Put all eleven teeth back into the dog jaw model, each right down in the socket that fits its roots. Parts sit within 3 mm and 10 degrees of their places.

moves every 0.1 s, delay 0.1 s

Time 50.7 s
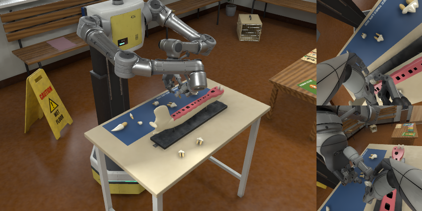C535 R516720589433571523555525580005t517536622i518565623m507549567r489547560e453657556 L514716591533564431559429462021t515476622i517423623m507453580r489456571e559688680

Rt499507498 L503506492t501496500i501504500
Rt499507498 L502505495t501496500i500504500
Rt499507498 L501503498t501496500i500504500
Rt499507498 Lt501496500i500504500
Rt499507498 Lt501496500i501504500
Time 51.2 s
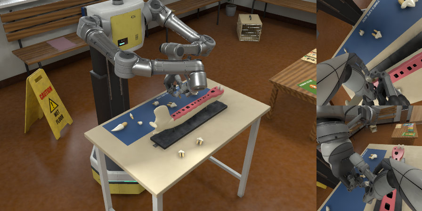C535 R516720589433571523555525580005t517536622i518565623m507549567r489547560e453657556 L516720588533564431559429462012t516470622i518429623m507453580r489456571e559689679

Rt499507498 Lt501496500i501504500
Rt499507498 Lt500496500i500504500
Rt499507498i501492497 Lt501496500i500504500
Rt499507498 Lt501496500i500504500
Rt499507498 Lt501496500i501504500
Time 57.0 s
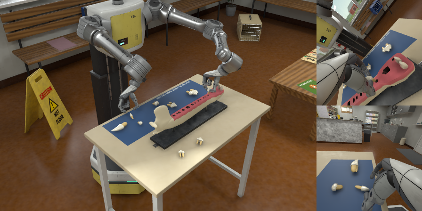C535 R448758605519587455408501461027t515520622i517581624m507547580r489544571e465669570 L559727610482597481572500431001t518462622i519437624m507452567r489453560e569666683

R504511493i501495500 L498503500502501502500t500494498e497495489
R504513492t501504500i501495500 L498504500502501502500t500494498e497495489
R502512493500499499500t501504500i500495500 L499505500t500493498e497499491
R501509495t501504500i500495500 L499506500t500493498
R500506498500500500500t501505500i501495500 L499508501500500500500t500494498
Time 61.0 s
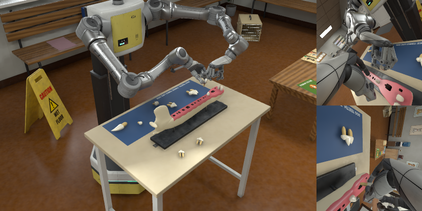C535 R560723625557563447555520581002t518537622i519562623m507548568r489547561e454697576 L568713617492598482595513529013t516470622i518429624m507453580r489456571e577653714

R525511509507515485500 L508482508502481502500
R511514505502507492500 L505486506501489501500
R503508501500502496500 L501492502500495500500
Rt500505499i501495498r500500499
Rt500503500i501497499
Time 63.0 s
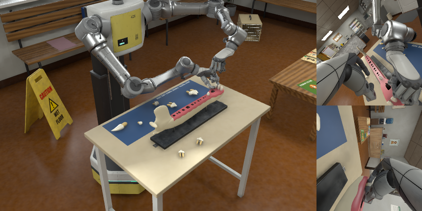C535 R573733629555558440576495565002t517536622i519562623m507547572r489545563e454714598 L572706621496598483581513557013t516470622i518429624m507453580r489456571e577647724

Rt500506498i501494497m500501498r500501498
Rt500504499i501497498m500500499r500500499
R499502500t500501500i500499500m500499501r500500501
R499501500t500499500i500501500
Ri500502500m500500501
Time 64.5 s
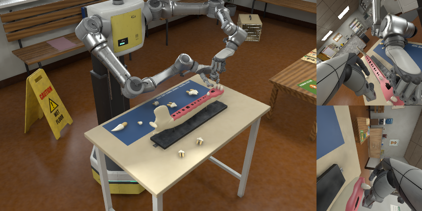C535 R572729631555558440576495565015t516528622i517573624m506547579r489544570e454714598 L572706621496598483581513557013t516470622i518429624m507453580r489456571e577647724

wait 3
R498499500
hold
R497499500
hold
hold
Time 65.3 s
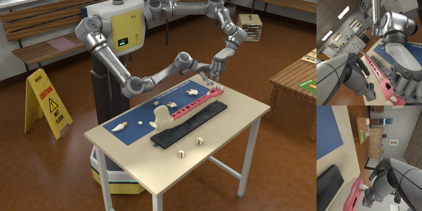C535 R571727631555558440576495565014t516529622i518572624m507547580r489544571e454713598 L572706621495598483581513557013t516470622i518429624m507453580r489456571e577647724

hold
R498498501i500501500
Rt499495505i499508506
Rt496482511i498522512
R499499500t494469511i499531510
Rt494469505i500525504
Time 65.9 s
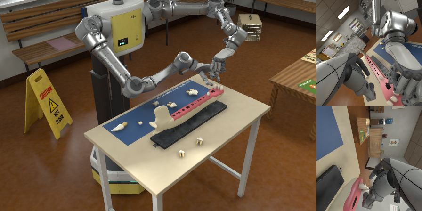C535 R571727632555558440576495565035t513517632i516590635m507547580r489544571e454714598 L572706621495598483581513557013t516470622i518429624m507453580r489456571e577647724

Ri501516498
Rt499490498
hold
hold
R484498499503499503500t501503500i500499500
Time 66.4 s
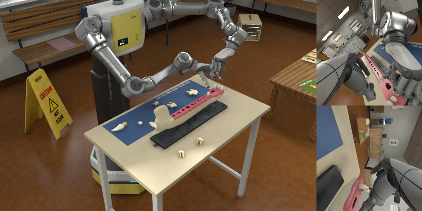C535 R571727632555558440576495565071t509490633i516609635m507547580r489544571e454714598 L572706621495598483581513557013t516470622i518429624m507453580r489456571e577647724

R468497498507498507500t501506501i500496500
R453496496512498512500t502509501i500494500e480500474
R443497494517498517500t502509500i500495498
R439500493520497521500t502510500i500499498
R439502493521497523500t502510500i500499498
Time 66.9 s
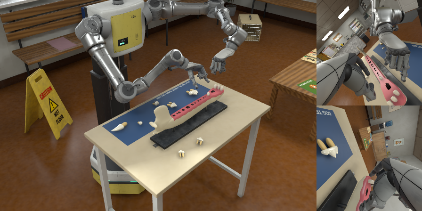C535 R549727630543579456574497567054t511501634i516598637m507547580r489544571e445715588 L572706621495598483581514557013t516470622i518429624m507453580r489456571e577647724

R440504493522496524500t501505500i500497499
R441508493524496525500t501504500
R442511492524496526500t501504500i500496500
R444514493524496526500t500499500i500499500
R446519494524496526500t500504500i500494500m500500499
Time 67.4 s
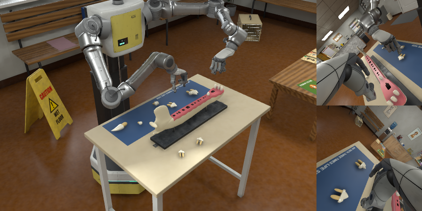C535 R516733627505600495569500572044t512510634i516594635m507547580r489544571e428714574 L572706621495598483581514557013t516470622i518429624m507453580r489456571e577647724

R449525495524496525500t500501500i500498500m499500500
R454535497523497524500t500499500
R461541501520497521500t500504500i500495500
R474535504512498513500t500499500i500499500m501500501
R486523505t499500500i500498500m501500500
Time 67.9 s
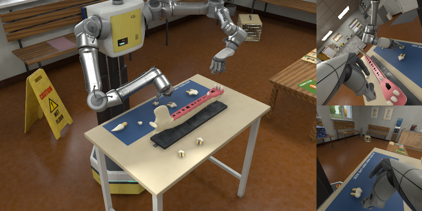C535 R491750627464588531564499576039t512512634i516588635m506547580r489544571e411717571 L572706621496598483581513557013t516470622i518429624m507453580r489456571e577647725

R494511504501500501500t500499500i500502500
R497503501
hold
hold
R499499500
hold
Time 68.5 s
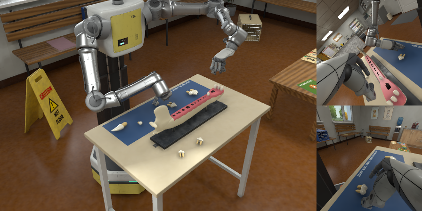C535 R489754628462587533564499577040t512512634i516590635m507547580r489544571e409720572 L572706621495598483581513557013t516470622i518429624m507453580r489456571e577647725

hold
R500499500
hold
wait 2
R497506502499498500500t500501500i500496500
R495512504499496500500t501503500i500495500e503504506
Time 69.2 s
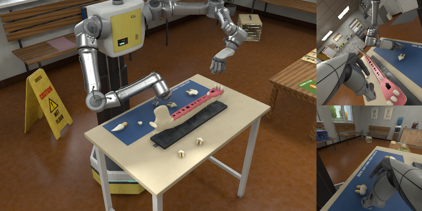C535 R489754628462587533564499577040t512512634i516590635m507547580r489544571e409719572 L572706621496598483581513557013t516470622i518429624m507453580r489456571e577647725

R494513505i500495500
R494513504500498501500i500495500
R494510504t501502500i500495500
R496506503i500495500
R497503501t501502500i500495500
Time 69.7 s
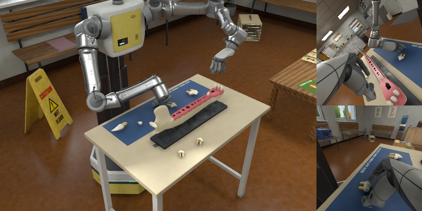C535 R487761631460586530561500580032t513515634i516581635m507547580r489544571e409722575 L572706621496598483581513557013t516470622i518429624m507453580r489456571e577647725

Rt501503500i500495500
Rt501504500i500495500
Rt501504500i500495500
Rt501504500i500495500
Rt501504500i500495500
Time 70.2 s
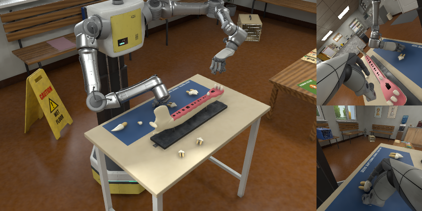C535 R486762631460586530561500580024t514520634i517574636m507547580r489544571e408722575 L572706621496598483581513557013t516470622i518429624m507453580r489456571e577647724

Rt501504500i500495500
Rt501504500i500495500
Rt501504500i500494500
Rt500503500i500496499
Rt500507499i501492497m500500498r500500498
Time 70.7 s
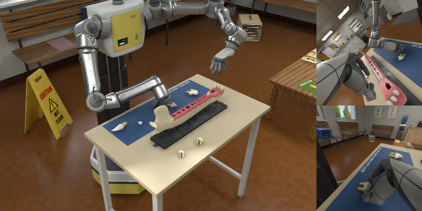C535 R486762631460586530561500579018t514524634i516569636m507547580r489544571e408722575 L572706621495598483581513557013t516470622i518429624m507453580r489456571e577647724

Rt501512498i502489496m500500496r500500497
Rt501512498r500500497
Rt501514497i502489497m500500497r500500497 Lt499503503i499495504
Rt501514497m500500497r500500497 Lt497513510i498483511
Rt501513497i501489497m500500497r500500497 Lt495528512i498469511
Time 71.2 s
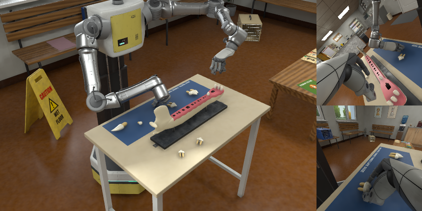C535 R486762631460586530561500580017t514524634i517567635m507547575r489544567e408722575 L572706621495598483581513557017t516472625i517425627m507453580r489456571e577647724

Rt501512498m500500497r500501497 Lt494533507i500468505
Rt501512498m500500497r500501497 Lt496526500i501480499
Rt501512498m500500497r500501497 Li501491498
Rt501512498m500500497
Rt501512497m500501497r500501498 Li500499500
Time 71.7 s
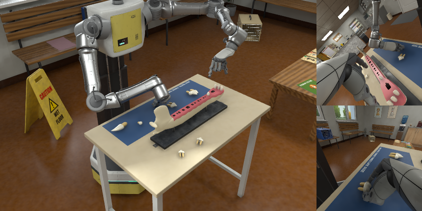C535 R486762631460586530561500580016t514525634i516568636m507547570r489545562e408722575 L572706621495598483581513557072t509509633i516388634m507453580r489456571e577647724

Rt501512497
Rt501512497r500502499
R499498500499500499500t500512498 L497500500t501496501i500502501
R499488499498500497500t500512498 L488508501502498501500t501493501i500504501
R500476495495501494500t500512498 L477517501504496503500t502490501i500508501e500504497
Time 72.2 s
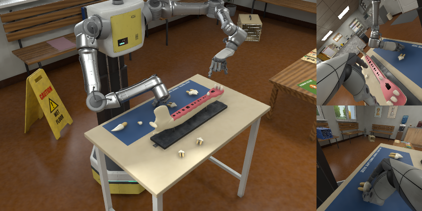C535 R487761631461587530561500579017t514525634i516568636m507548568r489547560e408722575 L571707621495598483581513557070t509507634i516389635m507453580r489456571e577647725

R506463481487503487500t500512498 L464525501507494505500t502490500i500509500e500506495
R513454466481504481500t500512498e495483478 L455531501510492506500t502491500i500510500e500509491
R517454456479504478500t500512498 L451534500512491508500t499500500i500502500e500514487
R519458451479504478500t500512497 L452534500512490509500t500494500i500507501m500500499r500500499e500514485
R521463449479504478500t500512497 L453535500513489510500t500498500i500503500m500500501r500500501
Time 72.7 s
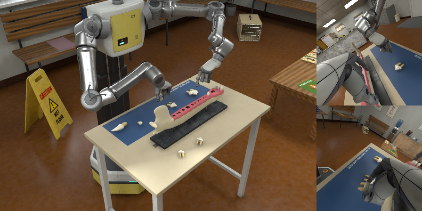C535 R495740614491600504566503575017t514525634i516568636m507548568r489547560e405714567 L550722621485599499571511570053t511497634i516401636m507453580r489457571e577651722

R522466448479504478500t500512497 L453535501514488510500t500499500i500502500m499500500r499500500
R523469446478504478500t500512498 L453535502514488510500t500495500i500506500m500500498r500500498
R523473445478505477500t500512498 L454537503514488510500t500502500i500499500m500500501r501500500
R523480445477505476500t500512498 L457540504513488510500t500497500i500503500m501500500r501500500e495524480
R522489447476505476500t500512498 L461540505512489508500t500502499i500497499m500500501r500500501
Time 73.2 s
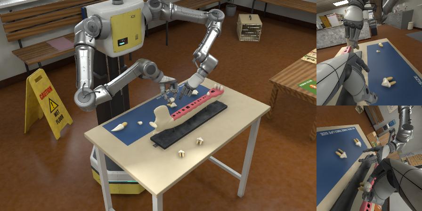C535 R509723583530589466573501568017t514525634i516568636m507548568r489547560e400707559 L524742622464591520552502585046t512492634i516406636m507453580r490457570e576661712

R515504464482503483500t500512497 L473531506507493505500
R507514482490502491500t500512497 L485520506
R502512495496501496500t500512497 L494509504t500501500i500499500
Rt500512498
R499502500499500499500t500512498
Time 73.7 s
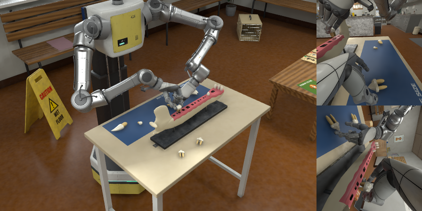C535 R516725569546572447576499565017t514525634i516568636m507548568r489547560e394713564 L514755625456586524545498589048t511493634i516404635m507453580r489457571e574669707

R499501500t499512498
Rt499512498
Rt499512497
Rt499512497
Rt499512497
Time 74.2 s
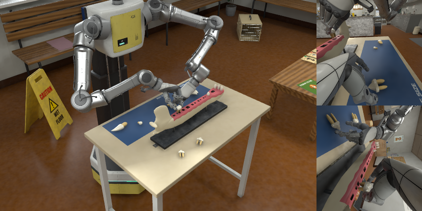C535 R516725569546571447576499565017t514525634i516568636m507548568r489547560e394714565 L514755625456587524545498589048t511494634i516404635m507453580r489457571e574669707

Rt499512498
Rt499512498
Rt499512498
Rt499512497i502488496
R499499501t499512497
R499500501t499512498 L498503501500501500500t501496500i500505500
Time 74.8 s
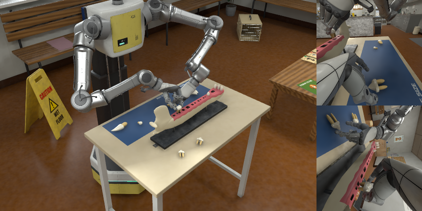C535 R516725569546571447576499565017t514525634i516568635m507548568r489547560e394714565 L514755625456587524545498589048t511494634i516404635m507453580r489457571e574669707

R499501501501500501500t499512498 L496508503500503500500t501495500i500506500
R499503500501500502500t499513498i502489497 L494512504501504500500t501495500i500506500
R500503500t499513497 L493513504501503500500t501496500i500506500
R500505500500500501500t499513497 L494511504500502500500t501496500i500505500
R499507501t499513497 L495508504t501496500i500505500
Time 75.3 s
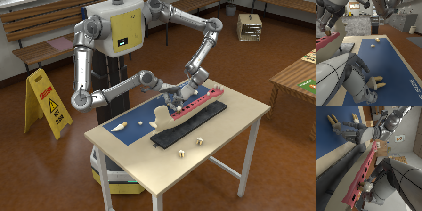C535 R516727569545572448576500565017t514524634i517567635m507548568r489547560e394714564 L512759626457586527549497587039t512488634i516412635m507453580r489457571e572673706

R499508501t499512498i501488497e499505506 L496505503i500505500
R499508501t499512498 Li500505500
R499506501t499512497 Lt500498500i500504500
R499504501t499512497 Lt500498500i500504500
R499502501t499512497 Lt501497500i500504500
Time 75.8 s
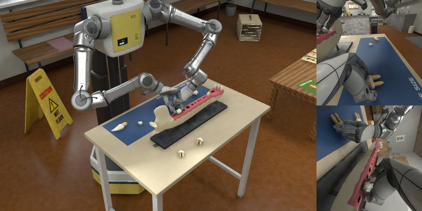C535 R516731569544573448576500565017t514525634i516568636m507548568r489547560e393716567 L511762627457586527550498587032t513484634i516419635m507453580r489457571e572675706

R499502500t499512497 Lt501496500i500504500
Rt499512497 Lt501496500i500504500
Rt499512497 Lt501496500i500504500
Rt499512498 Lt501496500i500505500
Rt499512498 Lt500498500i500503499
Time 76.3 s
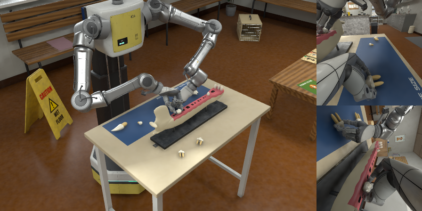C535 R516731569545572448576500565017t514525634i516568636m507548568r489547560e393716567 L511762627457586527550498587026t513481634i517424636m507453580r489457571e572675706

Rt498512498i502488496 Lt500494499i500507498m500500498r500500498
Rt498512497 Lt501489499i501510498m500500496r500500497
Rt498512497 Lt500489499i501510498r500500497
Rt499506499i501494499 L499497500t500488499i501511498m500500497r500500497
R499501501t500500501i500500501 L499493500t500488498m500500497r500500497
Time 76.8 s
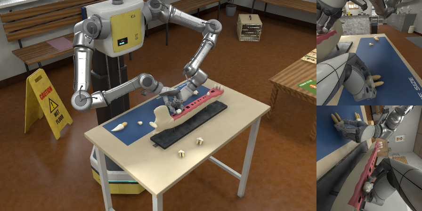C535 R516731569545572448576500565017t514524634i516568635m507548568r489547560e393716567 L511762627457586527549497587024t514480634i517425635m507453576r489456568e572675706

R499500501t500499500i500501500 L500486499497500497500t500490498i501510498m500500497r500500497
L501478498493502492500t500494499i501506499m500500497r500499497e507477502
R499499500i500502500 L502474495490503489500t500495499m500500497
Rt500500499i500502500 L504473492488503488500t500494499m500499498r500499499
R499498501t500496500i500506500m500500501 L505473489487503487500t500495499
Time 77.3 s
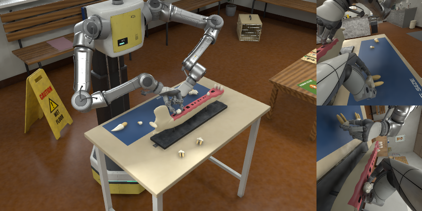C535 R516731569544573448576500565020t514522634i516569636m507548568r489547560e393716567 L512754625467592520551500586024t514480634i517425635m507453572r489456563e574667707

Rt499493500i500514499m500498504r500498505 L505475488487503486500t500494499m500500501
R499494502t499491500i500515499m500499507 L506476487487504486500t500492499i501507499m500500501
R496487504500498501500t498490500i500513500m499499508r500499506 L508477486487504486500t500491499i501508498m500500499r500499499
R488484506500492507500t499490500i500509500m499500507r500499506 L508478485487503487500t500490499i501509498m500499498r499499498
R475485508500482515500t499494500m500500505r500499505 L508479484487503487500t500489499i501511498m500499497
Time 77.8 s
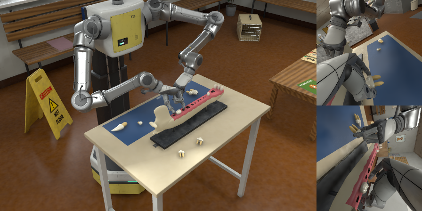C535 R515729570544573448575501566037t512513634i516586635m507547575r489545565e394714565 L518741617493600498558505582025t514479634i517425635m507452571r489455563e575664712

R464490508500475520500t500499500r500499504 L508480484487504486500t500488498r500499498
R455497507500472523500r500499502e490440463 L508482484487504486500t500488498i501512497
R451503507500472524500t500503500 L508482484486503486500t500488498
R449506508501472524500 L509482485486503486500t500488498
R448510507501472524500t500502500 L509484485487503486500t500488498
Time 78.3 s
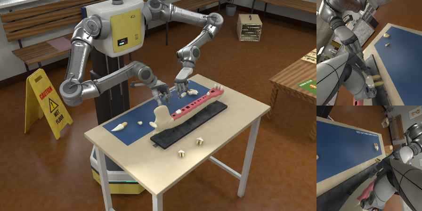C535 R496726574536586463537523590044t512509634i516591635m507547580r489543571e389687547 L524730607518595474565509576025t514479634i516425635m507451568r489453560e574668713

R448513507500472524500 L509485484487504486500t500488498
R448516507500473524500 L510487484487504486500t500488498
R447518506500473525500 L510488485487503486500t500488498
R448520506500472525500 L509491485486503486500t500488498
R449522506500472524500 L509493486486503486500t500488498
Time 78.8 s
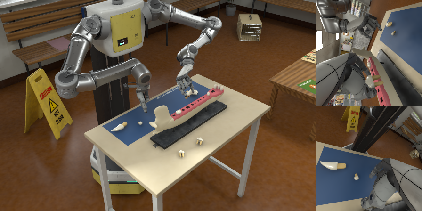C535 R467735578513596475476528593042t512510634i516591635m507547580r489543571e388674542 L531722597538579452572508569025t514479634i516425635m507451568r489453560e573674714

R450526505500473524500 L509498487487503486500t500488498
R453531503499473524500e521509502 L507506488488503487500t500488498
R464531500499478519500e523502500 L505511492491502490500t500488498
R479526498499489511500e517496498 L502512497t500488498
R490517498e509497499 L501507500498501499500t499490498i501510498m500500499
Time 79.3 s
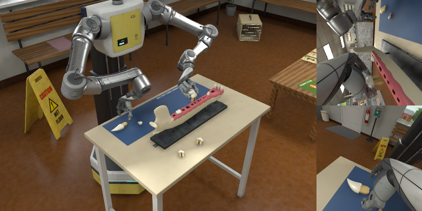C535 R441749579487595473428509569042t512510634i516591635m507547580r489543571e395676542 L535722589551556435577504564025t514479634i516425635m507451568r489453560e567687715

R496507499e504497499 L499502501t499494499i501506499
Re502499500 Lt499495499i501505499m500501502r500501502
Lt499494499m500501503
Lt499494499m500501503r500501503
R500503499501499500500t500502500i500496500 L499500501t499494499m500500502
